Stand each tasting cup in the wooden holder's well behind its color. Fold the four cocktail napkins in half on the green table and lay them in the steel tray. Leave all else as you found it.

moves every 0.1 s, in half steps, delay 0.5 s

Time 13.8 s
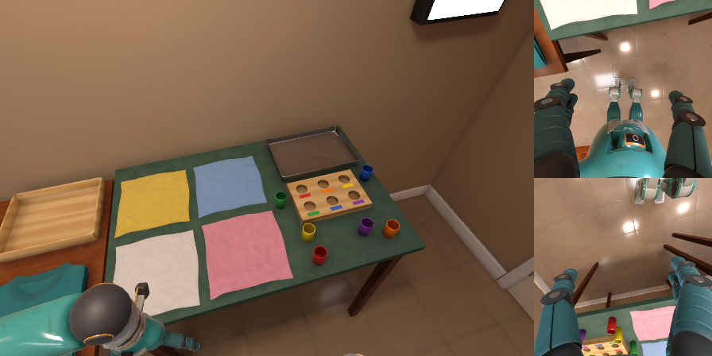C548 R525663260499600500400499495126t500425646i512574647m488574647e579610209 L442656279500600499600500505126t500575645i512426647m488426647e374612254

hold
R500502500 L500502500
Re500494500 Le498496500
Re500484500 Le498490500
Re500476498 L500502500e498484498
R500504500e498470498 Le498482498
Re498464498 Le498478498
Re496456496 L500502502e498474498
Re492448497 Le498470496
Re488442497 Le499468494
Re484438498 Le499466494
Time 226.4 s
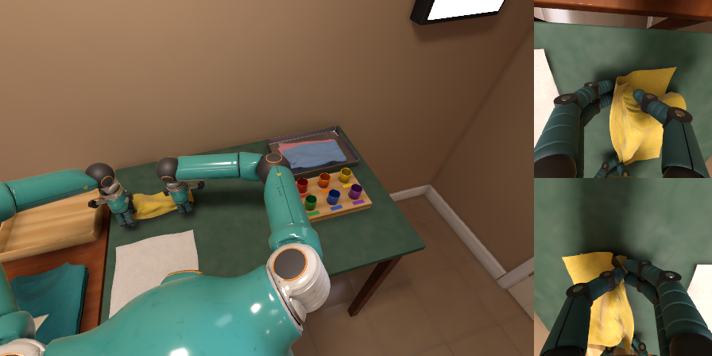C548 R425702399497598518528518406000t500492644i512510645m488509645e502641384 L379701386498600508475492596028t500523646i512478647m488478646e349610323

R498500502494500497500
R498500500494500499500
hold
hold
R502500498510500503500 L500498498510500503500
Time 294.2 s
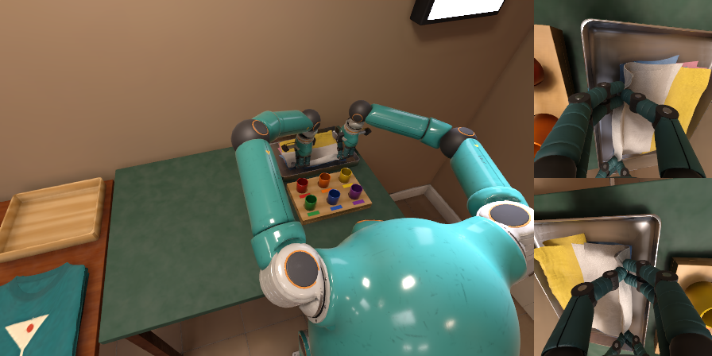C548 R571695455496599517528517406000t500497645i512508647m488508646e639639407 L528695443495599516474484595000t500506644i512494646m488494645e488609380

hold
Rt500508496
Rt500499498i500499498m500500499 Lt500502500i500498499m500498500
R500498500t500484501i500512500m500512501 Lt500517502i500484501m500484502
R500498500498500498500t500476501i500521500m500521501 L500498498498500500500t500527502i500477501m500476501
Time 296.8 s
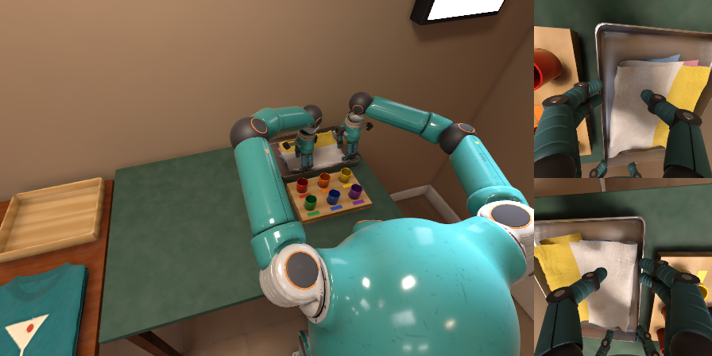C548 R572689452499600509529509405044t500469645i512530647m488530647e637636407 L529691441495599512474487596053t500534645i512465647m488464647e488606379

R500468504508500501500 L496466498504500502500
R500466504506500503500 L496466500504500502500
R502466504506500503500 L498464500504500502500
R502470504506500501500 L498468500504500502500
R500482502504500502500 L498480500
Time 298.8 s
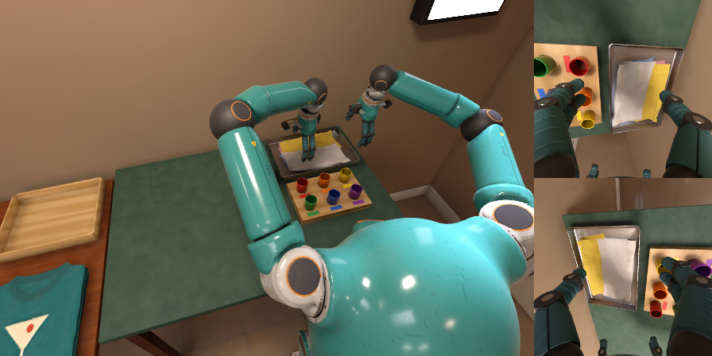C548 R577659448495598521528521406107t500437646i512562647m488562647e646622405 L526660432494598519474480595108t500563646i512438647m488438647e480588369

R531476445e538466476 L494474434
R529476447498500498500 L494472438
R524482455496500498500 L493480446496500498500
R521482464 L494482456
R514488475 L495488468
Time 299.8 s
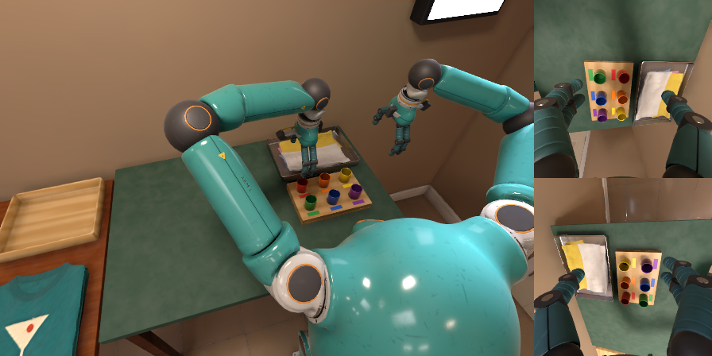C548 R591644422496598518529519406109t500436646i512563647m488563646e663611396 L522645401495599516474483595111t500564646i512437647m488437647e465575349

hold
hold
hold
hold
hold
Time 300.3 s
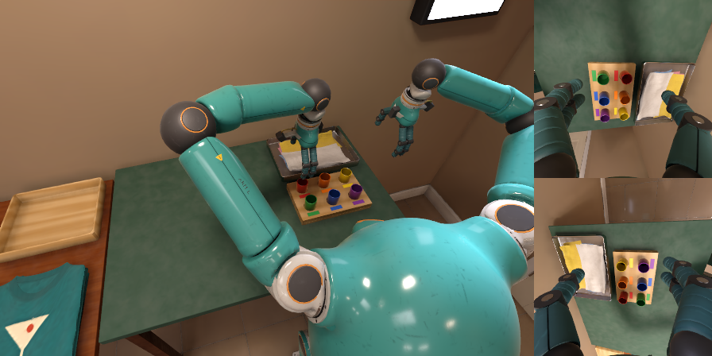C548 R592644421496598517528518406109t500436646i512563647m488563646e664610395 L521644399495599516474484595111t500564646i512437647m488437647e464575347

hold
hold
hold
hold
hold
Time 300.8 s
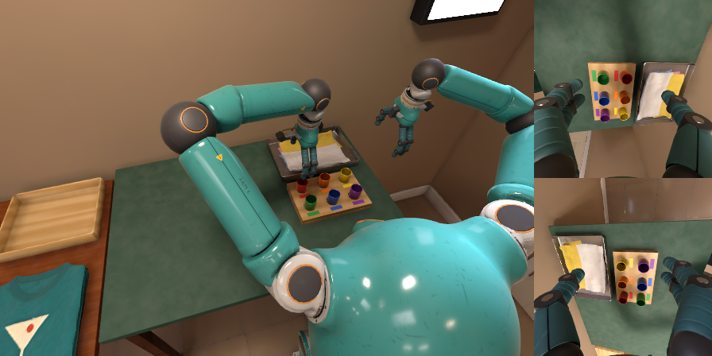C548 R592643421496598517528518406109t500436646i512563647m488563646e664610395 L521644399495599516474484595111t500564646i512437647m488437647e464575347

done
